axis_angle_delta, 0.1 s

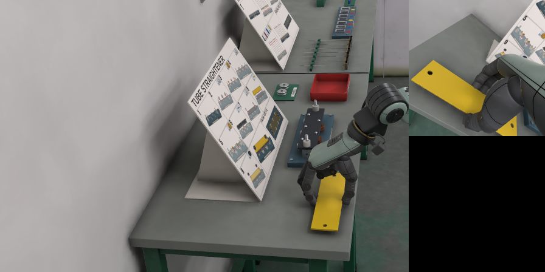R 405 282 873, 0 2 -100, 99 16 1, 53, tips 20 20 149, 31 91 150, 8 92 149, -13 52 68. Base. Camera 36 1573 1749, 41 -79 -46, -91 -41 -11

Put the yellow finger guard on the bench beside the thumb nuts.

position: 0.0 0.0 0.0; gripper: 3.8; thumb: 0.0 1.0 -0.1; index: 0.0 -0.5 0.0; middle: 0.0 -0.4 -0.1; ring: 0.0 0.0 0.0
base: 0.0 0.0 0.0
